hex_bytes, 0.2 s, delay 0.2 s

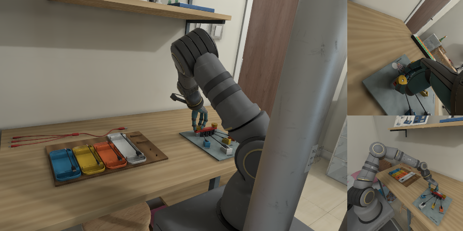R 135 360 898, 0 100 0, 73 0 68, 20, tips 13 22 105, 21 54 106, 6 55 106. Base. Camera 409, 3 33 94, 100 -9 0

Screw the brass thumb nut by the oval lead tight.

8037FE81681B811488AB18047E980080482080580981F806800800800
